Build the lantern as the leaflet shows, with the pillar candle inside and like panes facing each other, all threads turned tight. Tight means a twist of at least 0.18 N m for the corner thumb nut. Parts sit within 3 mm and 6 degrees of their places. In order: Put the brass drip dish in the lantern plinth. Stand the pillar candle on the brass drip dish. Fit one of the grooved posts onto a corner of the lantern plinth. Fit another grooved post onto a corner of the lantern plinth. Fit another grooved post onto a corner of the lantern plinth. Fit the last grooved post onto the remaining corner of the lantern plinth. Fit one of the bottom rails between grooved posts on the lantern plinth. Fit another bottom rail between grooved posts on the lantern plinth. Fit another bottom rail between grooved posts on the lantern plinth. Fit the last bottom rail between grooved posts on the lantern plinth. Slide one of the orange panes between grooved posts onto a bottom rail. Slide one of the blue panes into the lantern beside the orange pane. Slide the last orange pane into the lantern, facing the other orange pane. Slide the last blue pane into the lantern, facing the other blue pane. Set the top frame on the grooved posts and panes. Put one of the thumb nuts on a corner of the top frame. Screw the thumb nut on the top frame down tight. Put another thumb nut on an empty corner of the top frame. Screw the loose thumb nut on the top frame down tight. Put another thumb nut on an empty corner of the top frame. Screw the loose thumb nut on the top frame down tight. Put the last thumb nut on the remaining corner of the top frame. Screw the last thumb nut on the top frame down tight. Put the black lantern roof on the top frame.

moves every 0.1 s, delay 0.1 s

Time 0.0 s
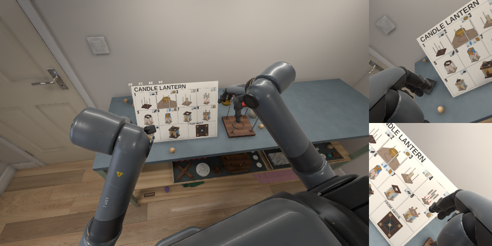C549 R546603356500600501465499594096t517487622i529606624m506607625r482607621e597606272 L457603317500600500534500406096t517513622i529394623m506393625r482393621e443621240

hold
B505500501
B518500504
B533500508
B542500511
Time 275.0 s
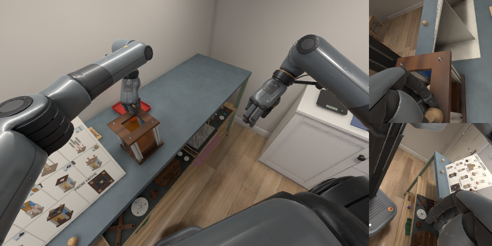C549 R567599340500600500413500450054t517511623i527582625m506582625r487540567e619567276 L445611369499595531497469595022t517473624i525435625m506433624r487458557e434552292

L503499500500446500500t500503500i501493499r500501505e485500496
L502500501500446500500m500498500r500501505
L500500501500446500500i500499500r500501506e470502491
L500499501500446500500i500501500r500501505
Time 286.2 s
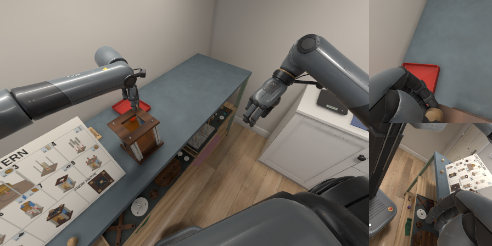C549 R567599340500600500413500450054t517511623i527582625m506582625r487540567e619567276 L446611369502595469507469405018t518470623i525436625m506435625r487460560e405549280

L501501498499554499500
L501501497499554499500r500499498
L500501497499554500500
L499501496499555500500
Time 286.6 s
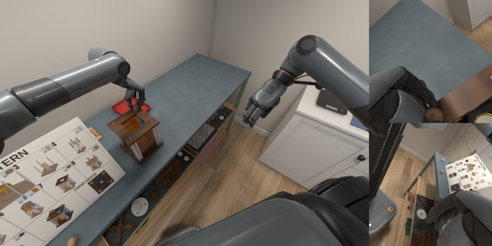C549 R567600340499600500413499450054t517511623i527582625m506582625r487540567e619567276 L446611369479595478434469431018t518470623i525436625m506435624r487459558e407552282

L499501496499555500500
L498501497500554500500e526498512
L498501497500554500500
L497501497499555500500
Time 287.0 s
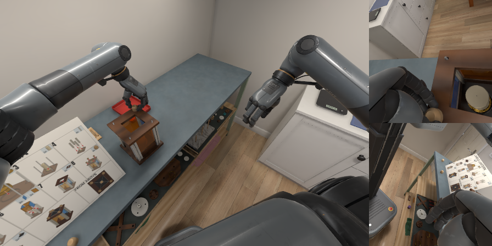C549 R566600340500600500413500450054t517511623i527582625m506582625r487540567e619567276 L445611369469595501405469502018t518470623i525436625m506435624r487458556e416554287

L497501498499555501500
L497501498500554501500
L496501498500554501500
L496501499500555501500e515496504
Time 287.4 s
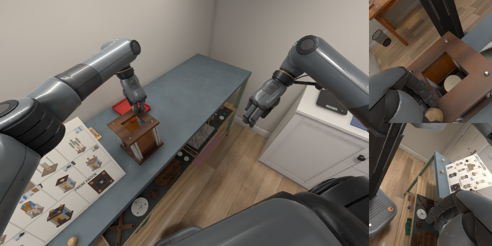C549 R566600340500600500413499450054t517511623i527582625m506582625r487540567e619567276 L445611369483595526445469578018t518471623i525437624m506435624r487458556e432553292

L496501500500555501500e505496502
L497501501500551500500t499491498i500504499r500499500e498498501
L498501501500531500500
L500501500500511501500
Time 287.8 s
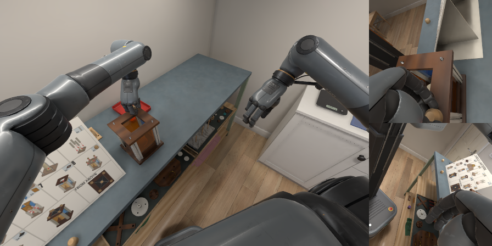C549 R567600340499600500413499450054t517511623i527582625m506582625r487540567e619567276 L444611369504595531509469595018t518471623i525437624m506436624r486458556e432552292

hold
L500500500500500500500
hold
hold
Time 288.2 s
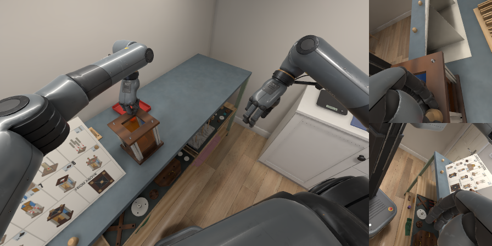C549 R567600340500600500413500450054t517511623i527582625m506582625r487540567e619567276 L445611369506595530518469593018t518471623i525437624m506436624r486457556e432552292

hold
Lt497491497
hold
Rt508505501i501506500m500502500
Rt534521498i502524496m500512501r500499510
Rt552544484i505543486m500536499r500515539
Rt547564466i505546479m500554488r496560551
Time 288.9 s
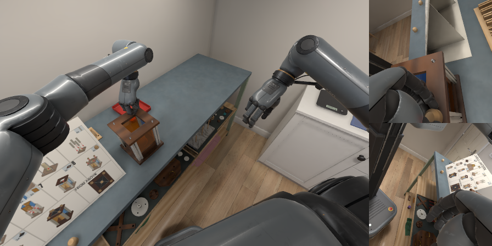C549 R567600340500600500413500450055t537521624i528596623m506589626r487539572e619567276 L444611369506595530518469593018t517471623i525437624m506436624r486457556e432552292

Rt514571455i504536477m500556476r491601522
Rt488554464m500537478r492587496
Rt487527481i501509492m500514490
Rt492507496i500501500m500498502
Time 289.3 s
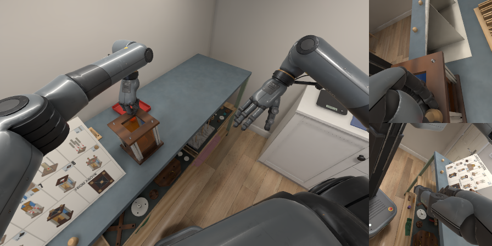C549 R567600340500600500413500450031t566597578i533639600m506651604r479635606e619567276 L444611369506595530518469593018t517471623i525437624m506436624r486457556e432552292

Rt495496506i499493508m500462522r501487509
Rt490489513i498479517m500412510r506436517
Rt482483516i497475518m500397468r509402485
Rt478483512m500428440r507416452
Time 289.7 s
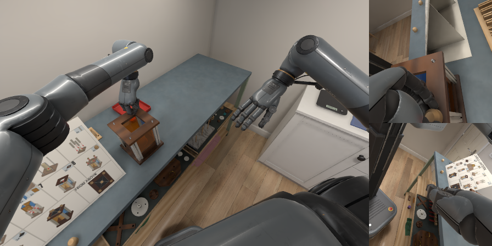C549 R567600340500600500413500450010t558596582i532633607m506611625r481620615e619567276 L444611369506595530518469593018t517471623i525437624m506436624r486457556e432552292

Rt482488506r503458445
Rt490493502i499493503m500498478
Rt497496502m500501494
Rt499498501r500501494 Lt498492498i500503499m500503499
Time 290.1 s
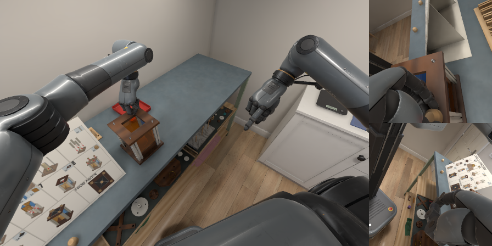C549 R567600340500600500413500450000t536579594i530612620m506540566r487536565e619567276 L444611369506595530518469593018t517471623i525437624m506436624r486457556e432552292

R494504501499502501500t499499502 L501501500t499496499i500501499m500501499
R486510501499505503500t499500500 L502501500500500501500t500501500i500499500m500499500
R473519502499507504500 L502501500500498501500i500499500
R461527504498507504500t500500499 L502501500500495500500t500502500i500498500m500498500
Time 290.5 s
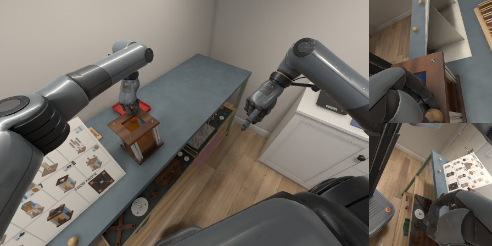C549 R562603340497600499411497455000t535577595i530610620m506540565r487537560e618569277 L445611369505595530517469594020t518472623i525436624m506435624r486457556e432552292

R453531504498507504500 L502501500500483500500t499502500i500498500m500497500
R450533503499508504500 L502500500500469500500t499504500i500496500m500496500
R449533502499508504500 L502499500500461500500
R448532501499508505500 L501499500500459500500t500502500i500497500
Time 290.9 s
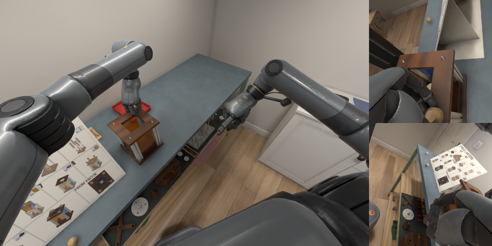C549 R541617342491600496407490465000t535577594i530610620m506540565r487537560e613577282 L445611369495595531485469594026t517475623i525433624m506432624r486457556e434552292

R448532501499508505500 L501499500500458500500i500497500m500499500r500500501e492499499
R448533500500508505500e483524509 L501499500500458500500r500501503
R448533499500509505500 L501499501500459500500
R448533499500509506500 L501499501501459500500r500501505
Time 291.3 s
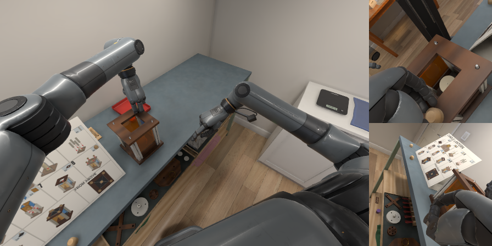C549 R518631342484599495404484477000t535577594i530610620m506540565r487537560e605588287 L445611369478595521432469566030t517476623i526430624m506430624r487458558e429552291

R448533499500509506500 L501500500501459500500t500501500m500499500r500501505
R449533499500510506500 L500499501500459500500r500501505
R454531499500509505500 L500500502500459499500r500501504e476498490
R461527499501509505500 L500500502501459498500r500501503
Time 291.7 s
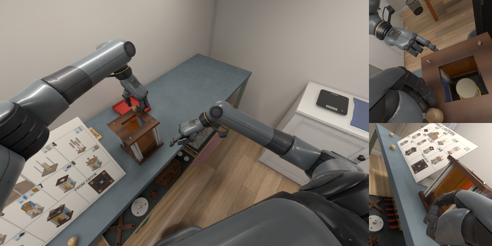C549 R498644342477597496403476489000t535577594i530610620m506540565r487537560e597598289 L446611369469595507407468521031t517476623i526429624m506430624r487459563e421554289

R472521499501508505500 L499500501501459496500
R482514499501507504500 L499500500502459493500
R490507499501505503500 L498500500504459492500
L498501500506460492500e468499478
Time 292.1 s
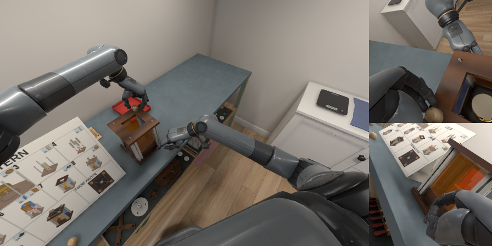C549 R484653342470595500405470501000t535577594i530610620m506540565r487537560e589606287 L446611369479597489414476454031t517477623i526429624m506429624r487460566e405554281

R500501500 L499501500508460492500
L499501499508460493500
L499501498509460494500
L500502498510460496500
